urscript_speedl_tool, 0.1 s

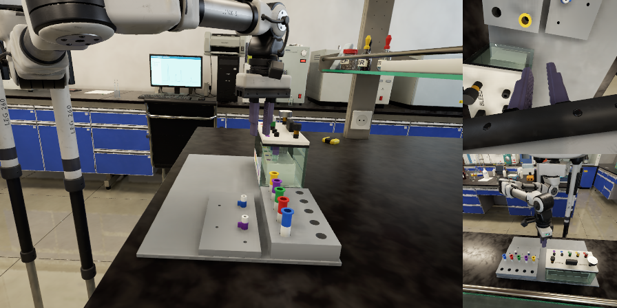R 70 136 629, 0 100 1, -93 0 -37, 20. Base. Camera 302, 1 30 95, 100 -4 0

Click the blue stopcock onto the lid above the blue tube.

speedl(in_tool([0.142, 0.127, 0.150, 0.00, 0.00, 0.00]), a=5)
rq_move(208)
set_base([0.000, 0.000, 0.00])
